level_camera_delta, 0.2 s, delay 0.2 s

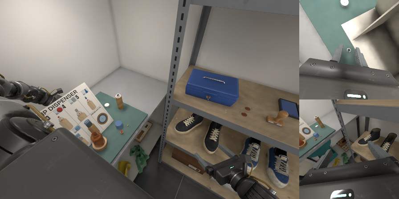R 255 551 225, -29 43 86, 95 0 32, 110. L -491 645 525, 52 84 16, 30 0 -96, 37. Base. Head 33 46. Camera 738, 0 72 70, 100 0 0

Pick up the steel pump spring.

R500500500 L498528496500500500500 B500500500
